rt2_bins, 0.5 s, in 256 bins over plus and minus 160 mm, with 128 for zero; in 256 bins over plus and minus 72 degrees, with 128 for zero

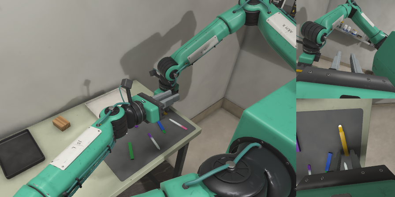R 532 -16 24, -1 0 -100, 21 -98 0, 27. L 402 88 237, -1 -100 1, -97 1 26, 27. Camera 16 495 684, 60 -48 -64, -60 -80 5

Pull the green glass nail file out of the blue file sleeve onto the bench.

0 119 157 134 128 128 88 193 128 128 128 128 128 128 192
